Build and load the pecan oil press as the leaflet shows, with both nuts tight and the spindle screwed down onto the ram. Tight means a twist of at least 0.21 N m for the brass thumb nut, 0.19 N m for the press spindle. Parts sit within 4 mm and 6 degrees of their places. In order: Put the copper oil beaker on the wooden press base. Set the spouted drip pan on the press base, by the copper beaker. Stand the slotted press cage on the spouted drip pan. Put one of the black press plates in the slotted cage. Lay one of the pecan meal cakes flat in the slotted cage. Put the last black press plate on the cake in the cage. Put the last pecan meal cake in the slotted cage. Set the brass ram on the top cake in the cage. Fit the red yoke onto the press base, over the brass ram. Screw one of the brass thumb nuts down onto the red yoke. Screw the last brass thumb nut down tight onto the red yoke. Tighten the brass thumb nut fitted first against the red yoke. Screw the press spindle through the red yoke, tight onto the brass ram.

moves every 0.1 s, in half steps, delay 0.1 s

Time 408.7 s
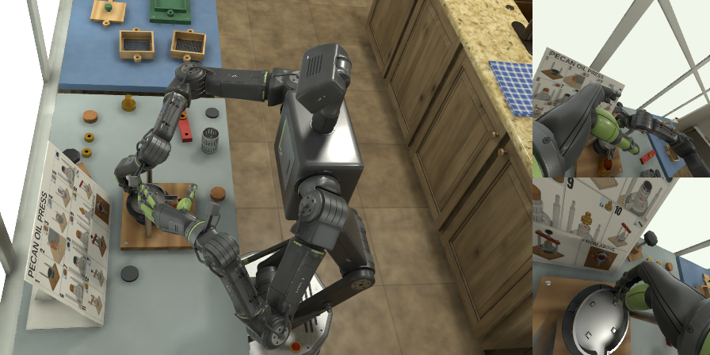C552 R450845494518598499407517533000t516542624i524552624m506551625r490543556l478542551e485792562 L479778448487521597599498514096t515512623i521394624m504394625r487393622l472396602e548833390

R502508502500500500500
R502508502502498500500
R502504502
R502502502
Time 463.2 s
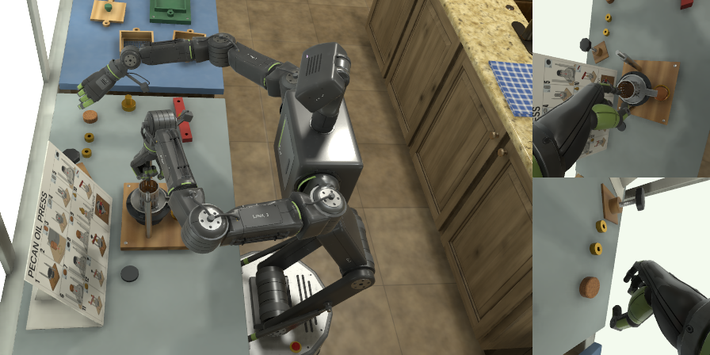C552 R397850587442578524460499408032t515514609i515580610m506544574r490541566l479539559e506797609 L470814479533587462571451450022t528462624i520391623m506458569r490463560l478463555e503770416

Lt490537497m500498504
Lt495517496l500499502
hold
L501496496500500502500t500492501i500506502l500499501
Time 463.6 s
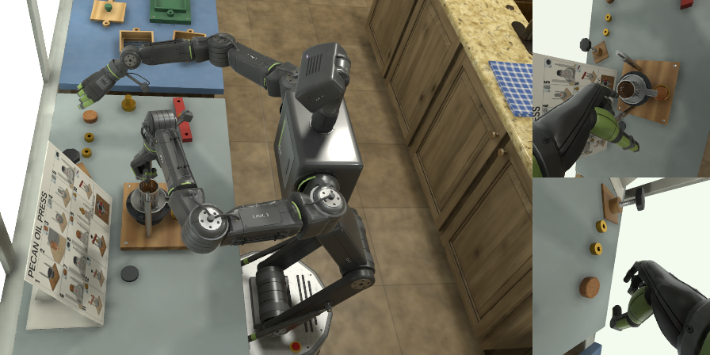C552 R397850587442578524460499408032t515514609i515580610m506544574r490541566l479539559e506797609 L470814479533587462571451450071t515511623i515394624m506457574r490459566l479462559e503770416

L497482482505498507500t500485501i500512502
L490468465510498511500t500487499i500511501
L480478436512498512500t500490494i500511496
L472498413514498512500t500494493i500510492
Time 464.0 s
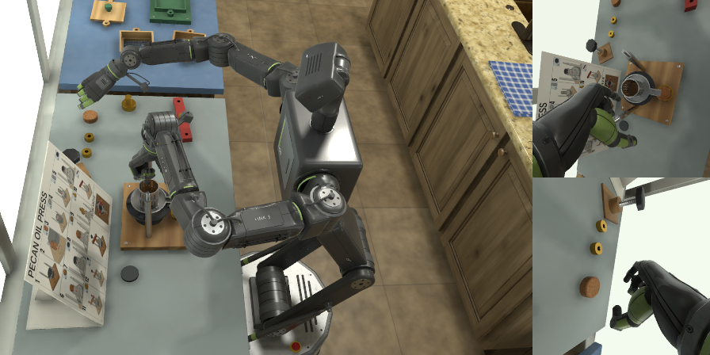C552 R397850587442578524460499408032t515514609i515580610m506544574r490541566l479539559e506797609 L467810474528590466574458448050t515496624i515407625m506456574r490459566l478461560e507770408

L468516404512498510500t500496498i500503501r500500499l501500499
L467526406509498509500t500494496i500504502m500500497r500500497l501500497
L468538414512498510500t500499498i500501498m499500500r500501500l501500500e543532442
L471550420512498512500t500497498i500505497m500500499r500500499l500500499
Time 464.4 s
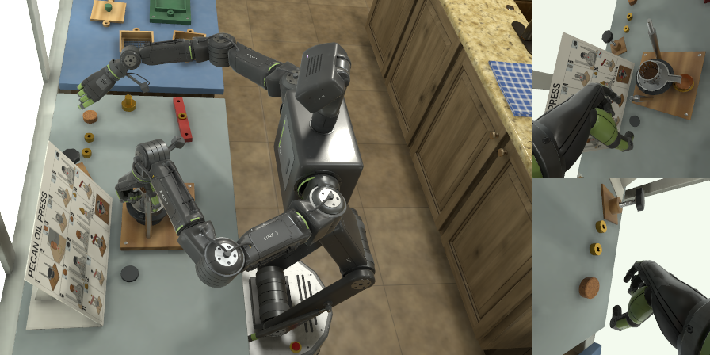C552 R397850587442578524460499408032t515514609i515580610m506544574r490541566l479539559e506797609 L460814455522594475578468446038t515489618i515415624m506456573r490459565l479461558e516777393

L479566431512498514500t500498500i500503498m500500497r500500498l500499498
L483578446514498514500t500497500r500500497l500500497
L490590461514498512500m500500497r500500497l500500498
L494596475512498512500m500500497r500500497l500500498
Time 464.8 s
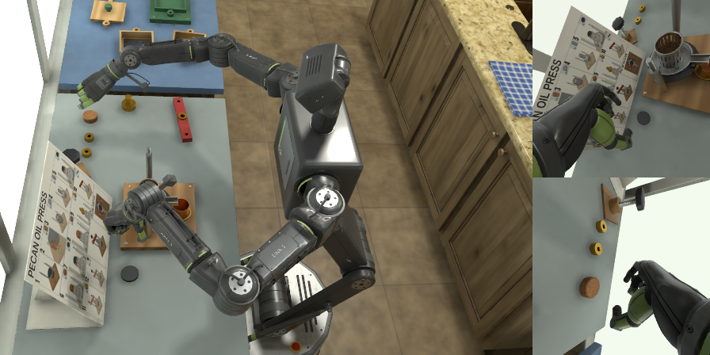C552 R397850587442578524460499408032t515514609i515580610m506544574r490541566l479539559e506797609 L454830441513598485581481444034t515486617i515419621m506456570r490460563l479460556e526788384

L498598488512498512500m500500497l500499498e530544483
L501598496512498512500r500499498e526540488
L504594497510498511500
L506586497509498509500r500499499
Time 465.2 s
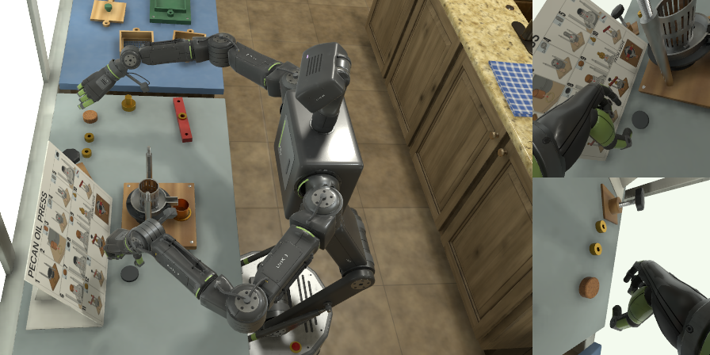C552 R397850587442578524460499408032t515514609i515580610m506544574r490541566l479539559e506797609 L453852439504600494582493444033t515486617i515419621m506456567r490459560l478460554e531798381

L504564497508498509500
L502542498505498505500
L502520500
L502504500500500502500
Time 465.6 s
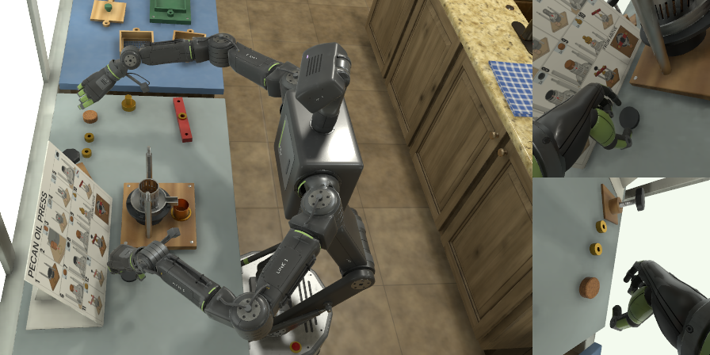C552 R397850587442578524460499408032t515514609i515580610m506544574r490541566l479539559e506797609 L454865439500600499583499445033t515486617i515419621m506456567r490459559l478460554e534803381

hold
hold
hold
hold
L502512502502500500500t500501493i500499492m500500507r500501507l500501506
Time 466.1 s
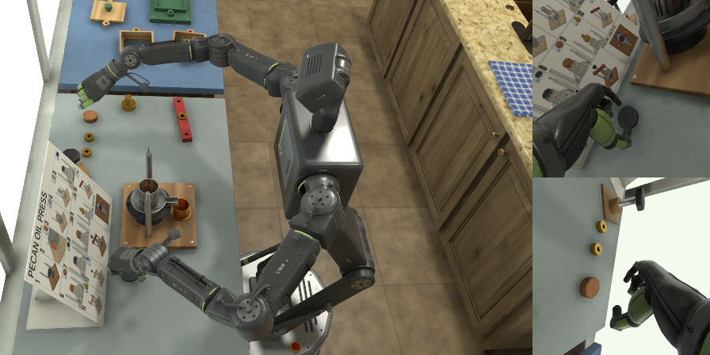C552 R397850587442578524460499408032t515514609i515580610m506544574r490541566l479539559e506797609 L453866439499600499583500445033t515486617i515419621m506456567r490459559l478460554e534803381

L504526501502500498500
L504528501t500500493i500500492m500500506
L502518502t501497495i501503493
L502510500t501496497i501504495
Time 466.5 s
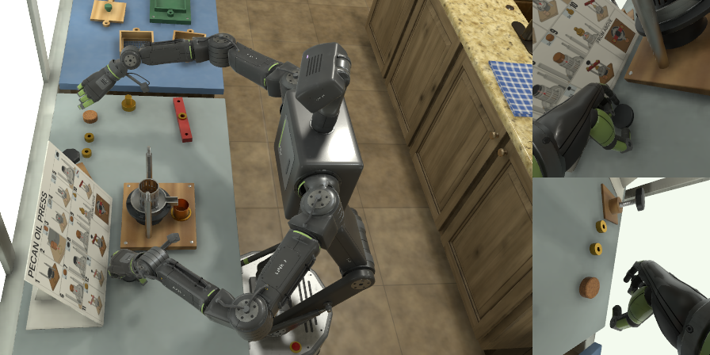C552 R397850587442578524460499408032t515514609i515580610m506544574r490541566l479539559e506797609 L454871439501600500583499445032t516485608i516420610m506457574r490460566l478461560e533805382

L504508499t501495498i501505497
Lt500499500i499500500
L502504500t500497500i500504500m500500499r500500499l501500499
L502504498t500493499i501508499m500500497r500500497l501500497
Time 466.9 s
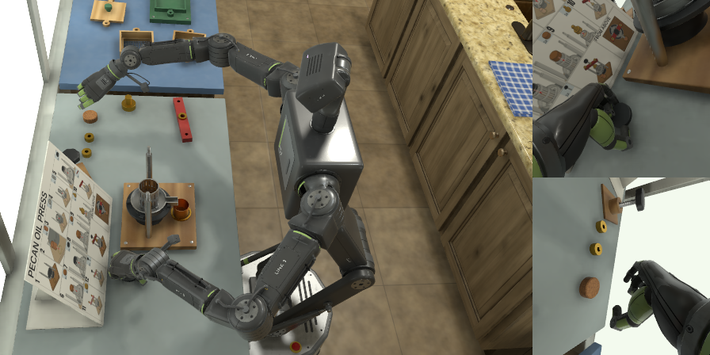C552 R398850587442578524460499408032t515514609i515580610m506544574r490541566l479539559e506797609 L454872440500600500583500445029t516483607i516422608m506457574r490460566l479461560e533806382

Lt500490498i501510498
Li501509498m500500497r500500497l501500497
L504502497t501489498i502510498m500500497r500500497
L504496497m500500497l500500498
L504486497m500500497r500500497l500500498
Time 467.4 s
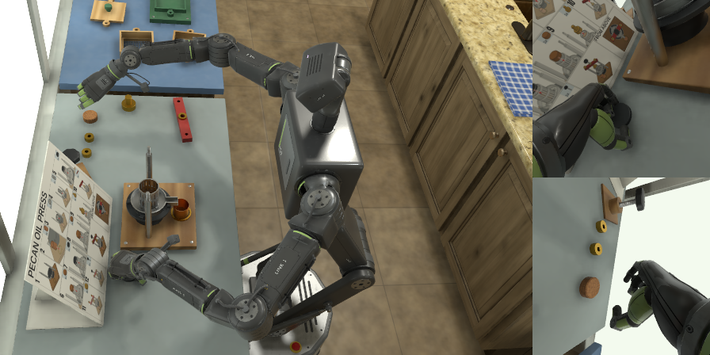C552 R397850587442578524460499408032t515514609i515580610m506544574r490541566l479539559e506797609 L454872440500600500583500444027t516482607i516423607m506457570r491460562l479461556e533806382

L504476499
L502466500i501510497m500500497r500500497l500499498
L502446500
L502424500m500500497r499499498l500499498e497466492
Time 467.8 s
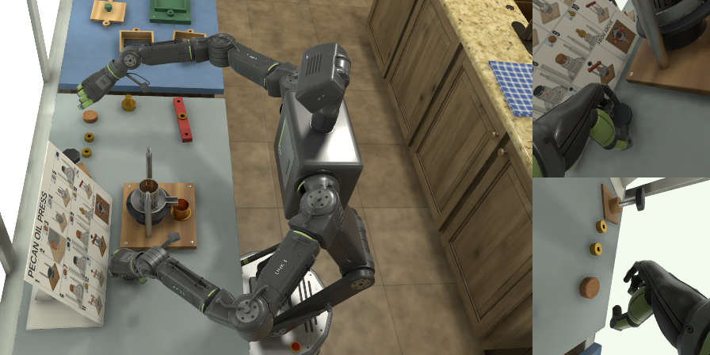C552 R397850587442578524460499408032t515514609i515580610m506544574r490541566l479539559e506797609 L454867439501600499583499445027t516482607i517423608m506456566r491460559l479460553e534803381

L502408500
L502398500
L502394502m500499499r500499499l500499499
L503396504
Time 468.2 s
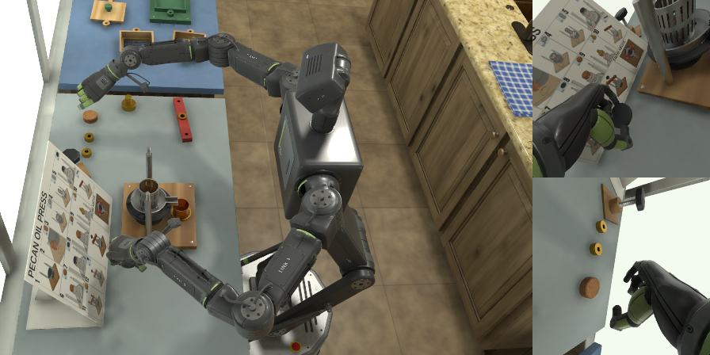C552 R397850587442578524460499408032t515514609i515580610m506544574r490541566l479539559e506797609 L454846439500600500583500445027t516482607i517423608m506456564r490459557l478459552e534795379

L504398514
L506400527m500499499r500498499e479460509
L509406543e470458517
L510416559
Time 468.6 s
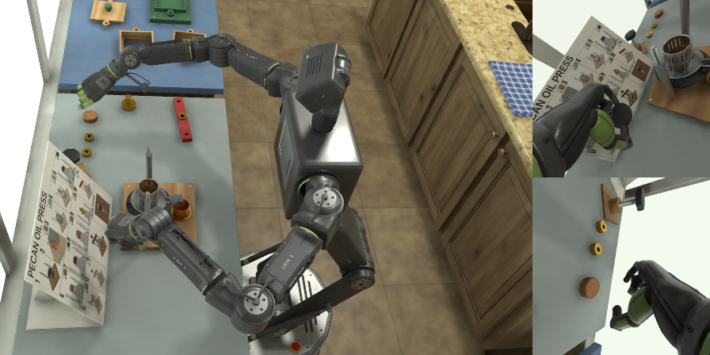C552 R397850587442578524460499408032t515514609i515580610m506544574r490541566l479539559e506797609 L454825444500600500583500445028t516482607i517423608m506455563r490457556l478458551e530786381

L512430573
L513440583
L514452589
L515462593
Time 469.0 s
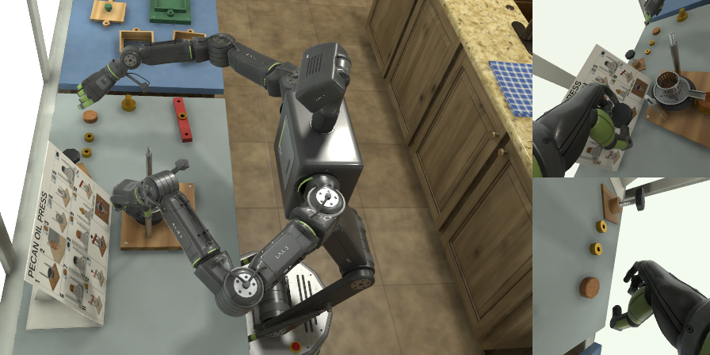C552 R397850587442578524460499408032t515514609i515580610m506544574r490541566l479539559e506797609 L456810460500600500584499445028t516482607i517423608m506455562r490457556l478458551e520780389

L516478597e450476557
L516496597e454484556
L515530583e460504553
L512558565e472524537
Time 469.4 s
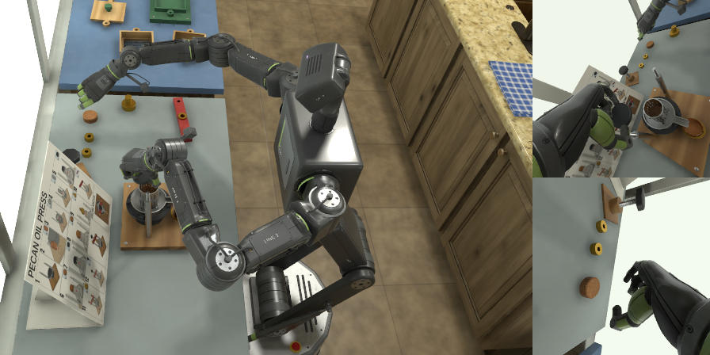C552 R397850587442578524460499408032t515514609i515580610m506544574r490541566l479539559e506797609 L459808482500600499583500445028t516482607i517423608m506455562r490457556l478458551e510777401

L508580539e483538521
L505582517
L505568503
L504546499
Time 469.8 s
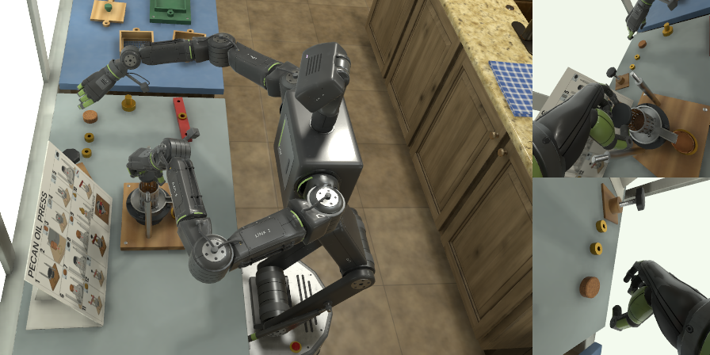C552 R397850587442578524460499408032t515514609i515580610m506544574r490541566l479539559e506797609 L460825490500600499583499445028t516482607i517423608m506455562r490457556l478458551e508785404

L504522499
hold
hold
hold
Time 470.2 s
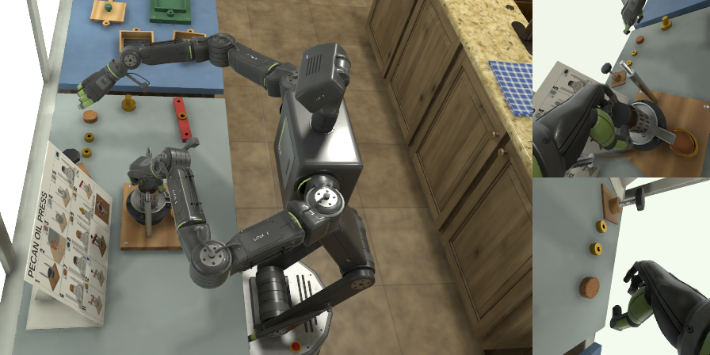C552 R397850587442578524460499408032t515514609i515580610m506544574r490541566l479539559e506797609 L460830490500600500583500445028t516482607i517423608m506455562r490457556l478458551e508787404

L501506496502500500500
L501514494504500499500
L501512494
hold
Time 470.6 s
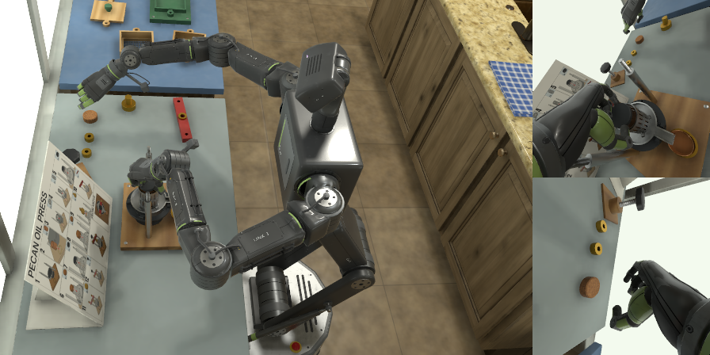C552 R397850587442578524460499408032t515514609i515580610m506544574r490541566l479539559e506797609 L460832489501600501583500445028t516482607i517423608m506455562r490457556l478458551e509789403

hold
L504496499
hold
L504496499499500496500
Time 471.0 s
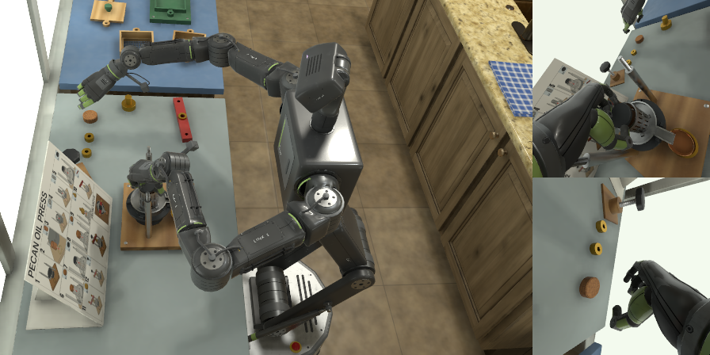C552 R397850587442578524460499408032t515514609i515580610m506544574r490541566l479539559e506797609 L460832489500600501583500445028t516482607i517423608m506455562r490457556l478458551e509789403

L504496499499500494500
L502496500
hold
hold
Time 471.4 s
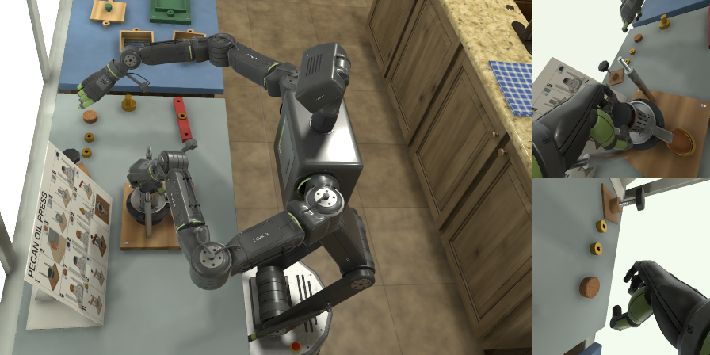C552 R397850587442578524460499408032t515514609i515580610m506544574r490541566l479539559e506797609 L461832490503600501583498445028t516482607i517423608m506455562r490457556l478458551e508789404

hold
Lt500495499i500505499
Lt500499500i500501500
Lt500502500i500498500
Lt499504502i499496503
Li499496502m500501504r500501502l500501501
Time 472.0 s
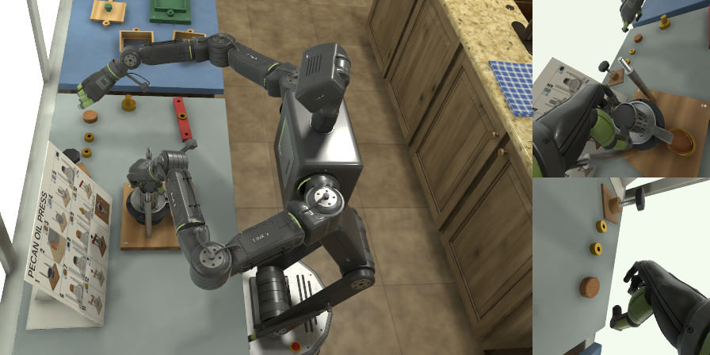C552 R397850587442578524460499408032t515514609i515580610m506544574r490541566l479539559e506797609 L461832490503600501583498445029t516483607i516422608m506455562r490457556l478458551e508789404

Lm500501506r500502506l500501503
L504488497m500500506r500501504l500501503
L504478499m500500506r500503504l501502505
L504482499m500501505r500502504l500501503
